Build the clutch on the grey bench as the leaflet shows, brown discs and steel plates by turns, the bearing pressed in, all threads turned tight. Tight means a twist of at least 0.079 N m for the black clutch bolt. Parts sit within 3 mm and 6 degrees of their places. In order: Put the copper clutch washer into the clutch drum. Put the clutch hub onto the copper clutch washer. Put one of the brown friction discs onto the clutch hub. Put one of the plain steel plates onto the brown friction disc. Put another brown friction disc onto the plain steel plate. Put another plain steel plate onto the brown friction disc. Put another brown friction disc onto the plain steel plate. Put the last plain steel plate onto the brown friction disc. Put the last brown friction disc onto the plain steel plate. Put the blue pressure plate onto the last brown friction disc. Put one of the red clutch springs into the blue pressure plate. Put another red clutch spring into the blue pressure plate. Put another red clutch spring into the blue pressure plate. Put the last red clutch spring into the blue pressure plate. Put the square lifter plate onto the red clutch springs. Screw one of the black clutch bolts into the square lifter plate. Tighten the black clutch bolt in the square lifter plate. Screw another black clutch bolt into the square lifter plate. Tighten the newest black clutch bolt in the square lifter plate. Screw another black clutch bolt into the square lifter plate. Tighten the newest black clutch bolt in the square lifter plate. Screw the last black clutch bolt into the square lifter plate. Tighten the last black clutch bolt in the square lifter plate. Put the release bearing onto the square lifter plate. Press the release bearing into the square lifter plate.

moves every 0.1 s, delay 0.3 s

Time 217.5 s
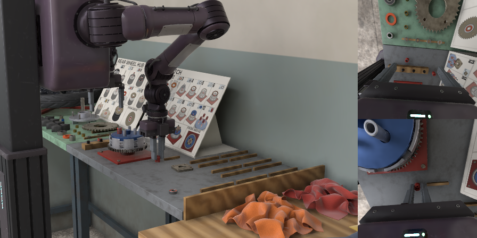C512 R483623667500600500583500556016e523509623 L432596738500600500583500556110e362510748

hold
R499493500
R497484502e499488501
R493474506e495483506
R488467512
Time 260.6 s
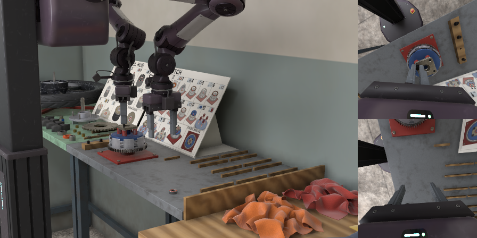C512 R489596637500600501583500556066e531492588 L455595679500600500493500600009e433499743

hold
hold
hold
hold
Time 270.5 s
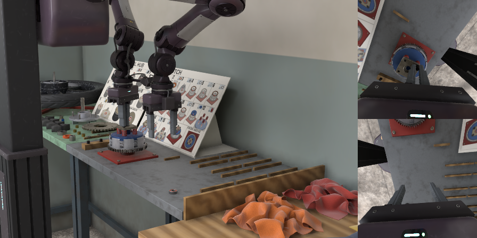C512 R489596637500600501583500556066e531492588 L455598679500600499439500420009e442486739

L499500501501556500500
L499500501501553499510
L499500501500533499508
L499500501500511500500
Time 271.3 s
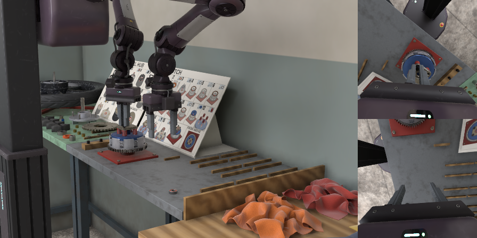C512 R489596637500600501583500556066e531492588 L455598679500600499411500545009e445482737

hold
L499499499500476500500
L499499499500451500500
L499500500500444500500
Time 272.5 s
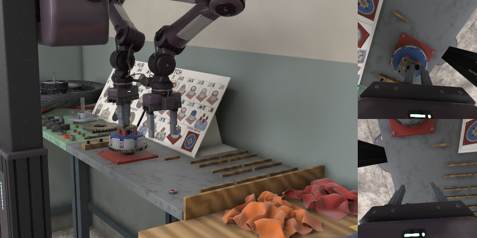C512 R489596638500600501583500556066e531492588 L455598679500600499455500411017e436495742

L499500500500443500500
L499500500500443500500e493509501
L499499499500443500500
L500499499500444500500
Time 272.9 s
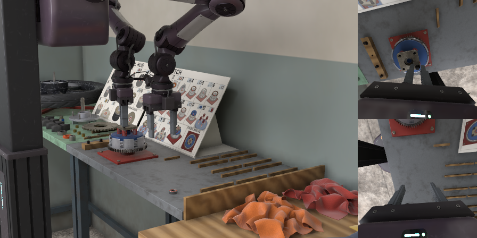C512 R489596638500600501583500556066e531492588 L455598679500600500539499408017e432500743

L499500499499444500500e498502500
L499500499499443500500e500498501
L499499499500443501500e500501500
L499499500500443501500e501499500
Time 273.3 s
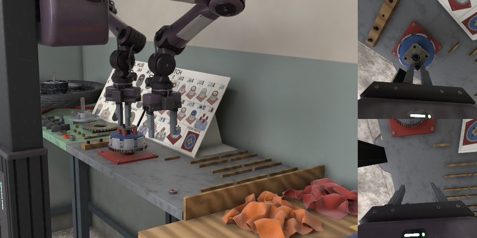C512 R489596638500600500583500555066e531492588 L455598679501600500596499471017e428505743

L499500499500443500500
L499500499500443500500e501499500
L499500500500444500500e502497500
L500499500500444500500
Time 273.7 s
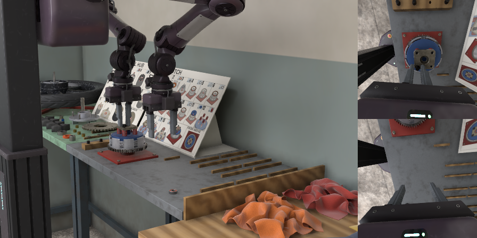C512 R489596638500600500583500555066e531492588 L455598679500600500584500555017e429505744

L499499499499447500483
L498499500499467500500e495504500
L498500500500489500500
hold
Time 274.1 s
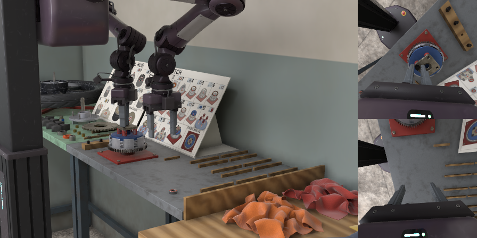C512 R489596638500600501583500555066e531492588 L455598679501600500513500599017e428506743

hold
hold
L500500500500504500500
L500500500500524500500
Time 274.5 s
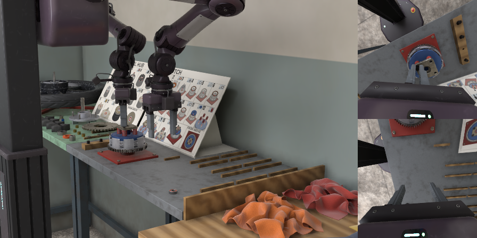C512 R489596637500600501583500556066e531492588 L455598679501600499494501600009e427507744

L500500500500546500500
L499500500500555500500e509487500
L499500499501556499500
L499500499501557499500
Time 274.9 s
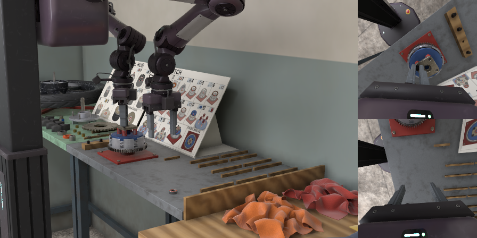C512 R489596638500600501583500556066e531492588 L455598679500600499519501598009e427507744

L499500499500557500500
L499500499500557500500e509487499
L499500499500557499500
L499500499500557499500
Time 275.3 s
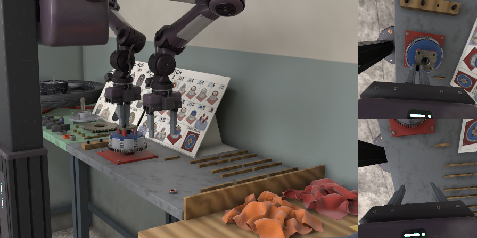C512 R489596638500600500583500555066e531492588 L455598679500600499587500548009e431502743

L499500499500556499500e510485497
L498500499500556499500
L498500499500557499500
L498500499501557499500
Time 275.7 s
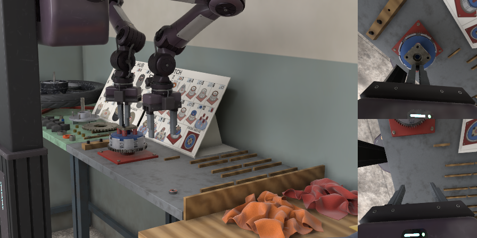C512 R489596638500600500583500556066e531492588 L455598679500600499593500464009e435496743

L498500500501557500500e512486493
L499500500500557500500
L498500500500557500500e505491498
L498500500500556499500e501497499
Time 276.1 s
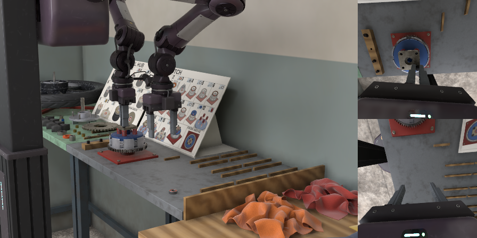C512 R489596638500600500583500556066e531492588 L455598679501600500533500405009e439490741

L498500500500556499500e498501502
L498500500500557499500e500498500
L499500500500557500500e499501501
L499500500501557500500e499503501
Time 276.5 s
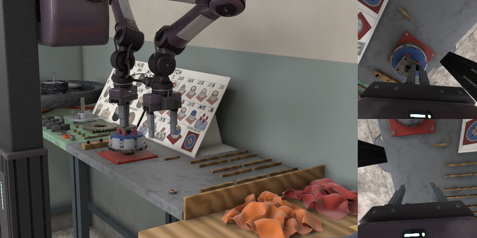C512 R489596637500600501583500556066e531492588 L455598679500600499449500414009e442486739

L499500501500557499500e498500501
L499500501500557499500
L499500501500552499510
L499500501501532500508
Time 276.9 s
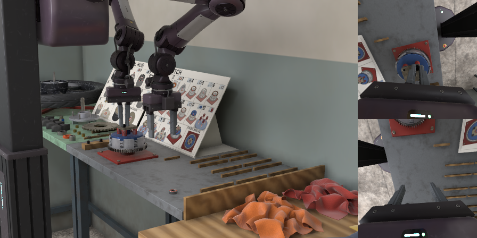C512 R489596637500600501583500555066e531492588 L455598678500600500401500485009e442486739

L499500501501511500500
hold
hold
hold
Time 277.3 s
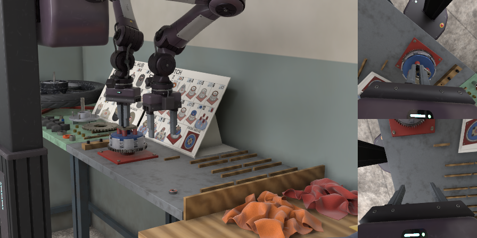C512 R489596637500600501583500556066e531492588 L455598678500600499410500544009e445483737

L500500499500496500500
L500500499500476500500
L499499499500454500500
L498499500500445500500
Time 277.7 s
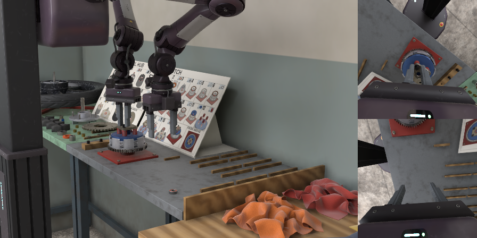C512 R489596638500600500583500556066e531492588 L455598679500600500410500544017e445483737

L499500500500444500500
L499500500500443500500
L499500500500443500500
L499500500500443500500
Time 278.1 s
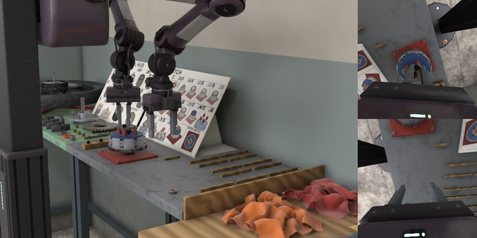C512 R489596637500600501583500556066e531492588 L455598679500600500403500477017e441488740

L499499499500443500500e491511504
L499499499500444500500
L499500500500444500500
L499500500500443500500
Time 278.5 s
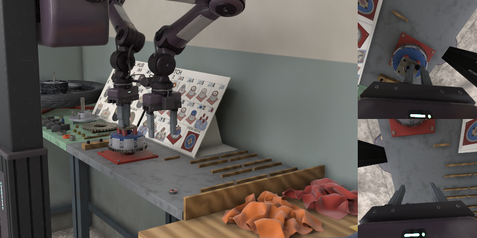C512 R489596638500600501583500556066e531492588 L455598679500600499455500411017e436495742

L499500499500443500500
L499500500500443500500e493510500
L499499499500444500500
L500499499500444500500
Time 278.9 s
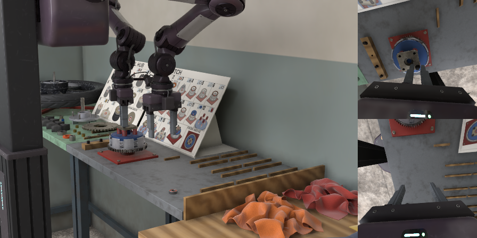C512 R489596638500600500583500556066e531492588 L455598679500600499540499408017e432501743

L499500500500443500500e498503500
L499500500499443500500e499498501
L499499499499444500500e499500500
L499499499500443501500e502498501
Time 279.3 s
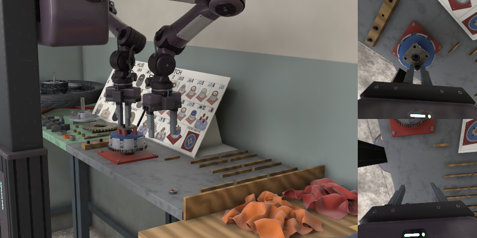C512 R489596638500600501583500556066e531492588 L455598679501600500596499471017e428506743

L499499499500443501500
L499500499500443500500e501499500
L499500500500443500500e501497501
L500499500500444500500
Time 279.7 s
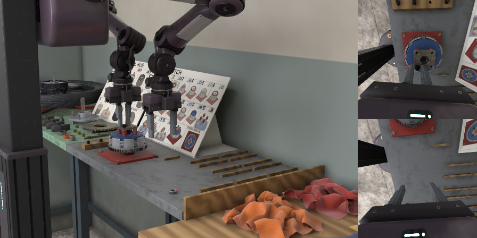C512 R489596638500600500583500556066e531492588 L455598679500600500584500555017e428505744

L499500499499447500483
L498500500499467500500
L499500500500489500500
hold
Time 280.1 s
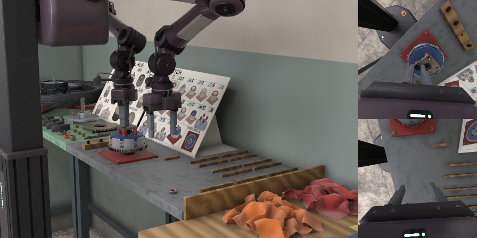C512 R489596638500600501583500555066e531492588 L455598679501600500513500599017e428506743

hold
L499499500
Le503496500
hold
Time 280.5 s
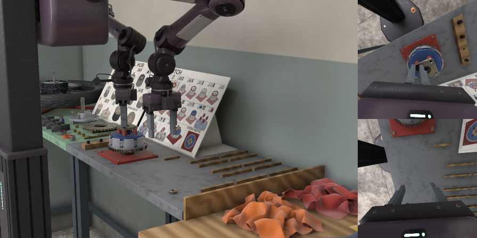C512 R489596638500600500583500556066e531492588 L455598679501600499493501600009e426508743

hold
L499499500500524500500
L499499500501549500500
L499499500501556500500e510488500
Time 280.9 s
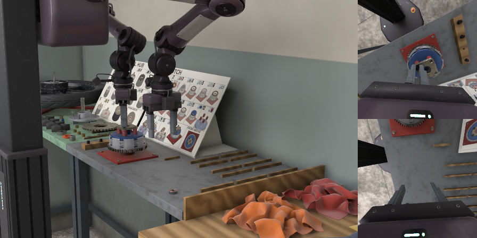C512 R489596638500600500583500556066e531492588 L455598679501600499494501600009e426508744

L499499500500556500500
L499499500500557499500
L499499500501557499500e510487499
L499499500501557499500
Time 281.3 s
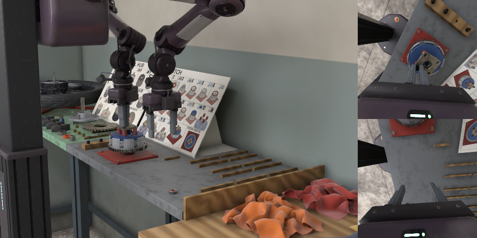C512 R489596638500600501583500556066e531492588 L455598679500600499559501581009e429505744

L499499500501557499500
L499499500500556499500e510485496
L499499500500556500500
L499499500501557499500
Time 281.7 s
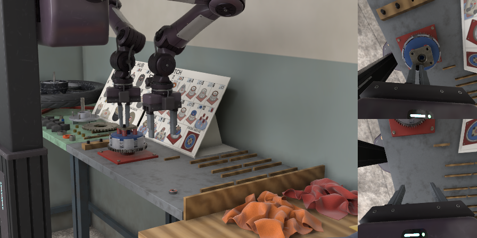C512 R489596638500600500583500556066e531492588 L455598679500600499600500507009e433499743

L499499500501557499500
L499499500501557499500e511485495
L499499500500557499500
L498499500500556500500e511483493
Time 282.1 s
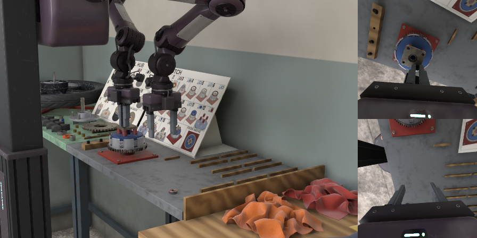C512 R489596638500600501583500555066e531492588 L455598679500600499569499428009e437493742

L498500500501556500500e507492496
L498500500501557499500e502498498
L498500500500557499500e498501501
L499500500500557500500e500499501
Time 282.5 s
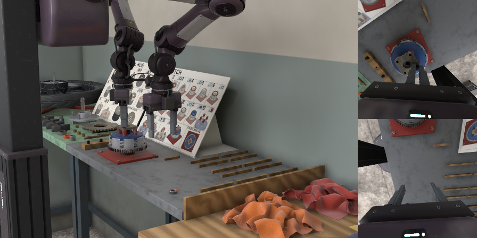C512 R489596638500600501583500555066e531492588 L455598679500600499490499401009e442487739

L499500500500556500500e499500502
L499500500500557499500e498500502
L499500500500557499500e498501501
L499500500500556499500
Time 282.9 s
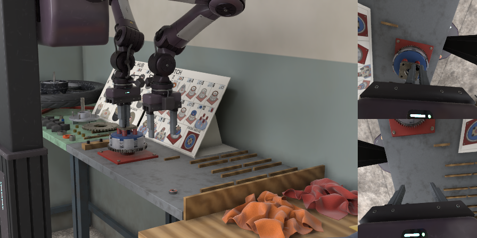C512 R489596637500600501583500556066e531492588 L455598679500600499417500444009e442486739

L499500500501552499510
L499500500501533500508
L499500500500511500500
hold
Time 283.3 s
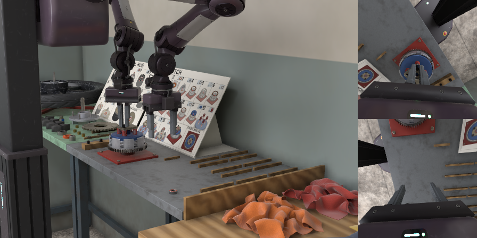C512 R489596638500600500583500556066e531492588 L455598679500600499403501526009e443485738

hold
L499499500500500500500
L499499499500496500500
L499499499500476500500
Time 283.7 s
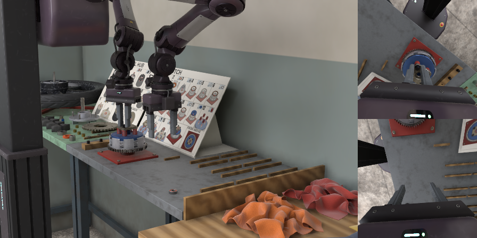C512 R489596637500600501583500556066e531492588 L455599679500600499410501544017e444483737

L499500499500454500500
L499500500500445500500
L499500501500444500500
L499500500500443500500
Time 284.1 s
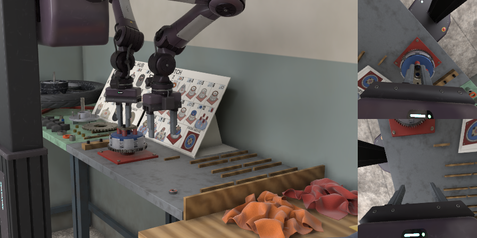C512 R489596637500600501583500556066e531492588 L455598679500600499402500520017e444484738

L499499499500443500500
L499499500500443500500e491511504
L499500500500443500500
L499500499500444500500
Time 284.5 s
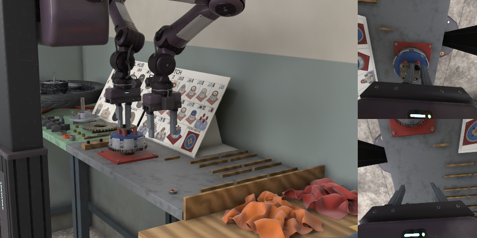C512 R489596638500600500583500556066e531492588 L455599679500600499421500438017e438492741

L499500500500444500500
L499499500500443500500
L499499499500443500500
L499500499500443500500e493509502
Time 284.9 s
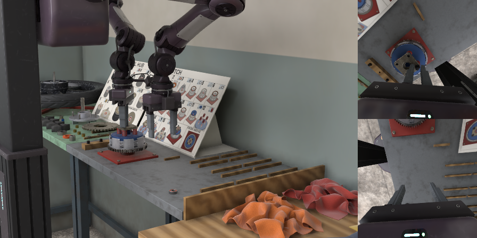C512 R489596638500600501583500556066e531492588 L455599679501600500497500400017e434498743

L499500499499444500500
L500499499499444500500
L499500500500443501500e498504500
L499500500500443501500e503498499
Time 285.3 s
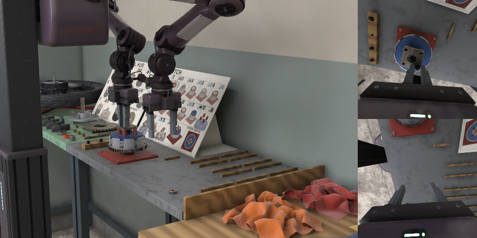C512 R489596638500600501583500555066e531492588 L455598679501600500575499433017e430503743

L500499499500444500500
L499499499500443500500e500500500
L498500500500443500500e501498500
L499500500500443500500e502497500
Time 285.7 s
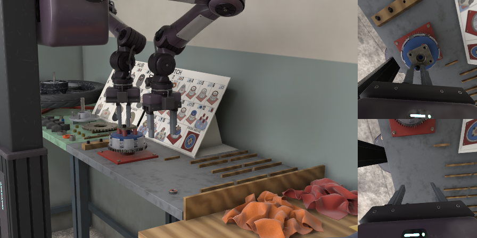C512 R489596638500600500583500556066e531492588 L455598679500600499599500514017e428505744

L499500500499443501500e500499500
L500499499499444501500
L499499499500448500483
L499499500500467500500
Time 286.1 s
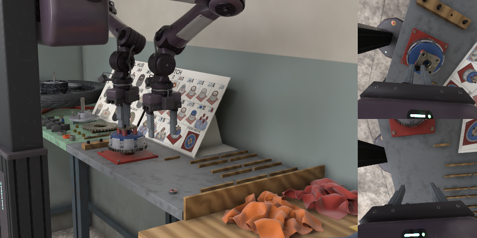C512 R489596638500600500583500555066e531492588 L455599679501600500552500585017e428506743

Le500499500
L499500500
L499500499500500500500
hold
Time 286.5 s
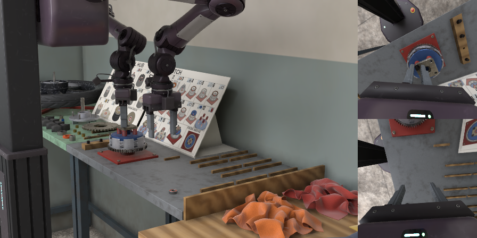C512 R489596638500600500583500556066e531492588 L455598679500600499494501600017e426509743

L499500500500504500500
L499500500500523500500
L499500500500544499500
L499500500501553499500e509488500
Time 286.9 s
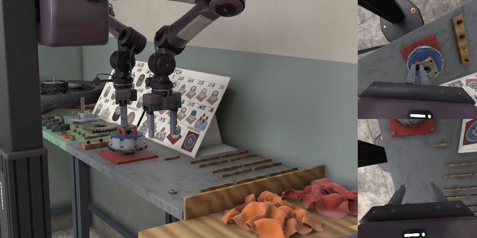C512 R489596638500600501583500556066e531492588 L455598679500600499495501600009e426508744

L499500500501554499500
L499500500500554500500
L499500500500554500500e509488499
L499500499501554499500
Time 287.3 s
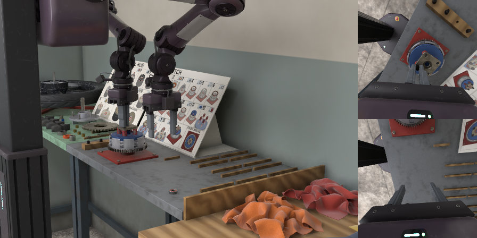C512 R489596638500600501583500555066e531492588 L455598679500600499557500582009e429505744

L499500499501555499500
L499500500500555499500e507488498
L499500500500554499500
L499500499501554499500e512485496
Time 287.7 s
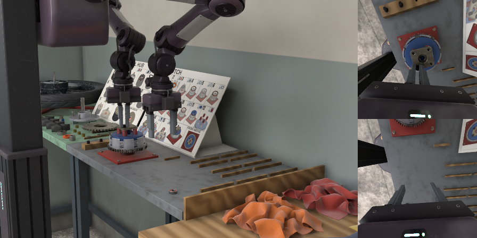C512 R489596638500600500583500556066e531492588 L455599679500600500599500513009e433500743

L499500500501554500500
L499500500500554500500
L498500500500554499500
L498500500500555499500e510485494
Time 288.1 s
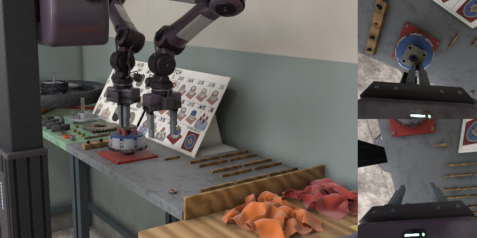C512 R489596638500600500583500555066e531492588 L455599679500600500576499435009e437494742

L498500500500555500500
L499500500501555500500e504496499
L498500500501554499500e498504501
L498500500500554499500e498501502
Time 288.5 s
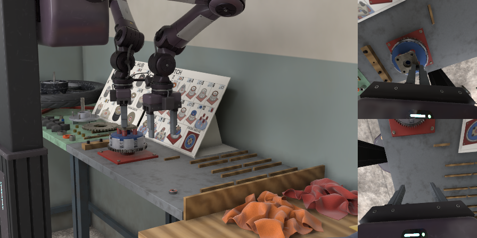C512 R489596637500600500583500556066e531492588 L455599679500600499503499400009e441488740

L499500500500553500500e500499501
L499500500500543500500e498502501
L499500500500532500500
L499500500500528499500
